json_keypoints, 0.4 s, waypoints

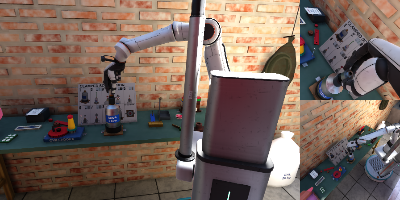R 206 638 285, -3 4 -100, 64 77 1, 23, tips 21 41 176, 34 85 178, 8 86 177, -14 61 80, -31 59 72. Base. Camera -720 150 586, 91 24 -33, 25 -97 1
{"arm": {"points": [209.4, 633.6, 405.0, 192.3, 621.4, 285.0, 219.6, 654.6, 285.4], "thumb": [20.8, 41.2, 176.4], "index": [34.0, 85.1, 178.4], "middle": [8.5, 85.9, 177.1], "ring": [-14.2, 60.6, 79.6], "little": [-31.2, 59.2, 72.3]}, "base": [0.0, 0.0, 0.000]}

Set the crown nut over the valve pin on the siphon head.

{"arm": {"points": [207.0, 634.4, 405.2, 193.6, 634.4, 285.1, 221.8, 642.0, 285.5], "thumb": [25.0, 69.1, 167.5], "index": [31.0, 70.2, 173.4], "middle": [8.3, 76.3, 173.0], "ring": [-14.9, 60.5, 80.0], "little": [-30.6, 59.1, 72.4]}, "base": [-0.3, -0.2, 0.000]}
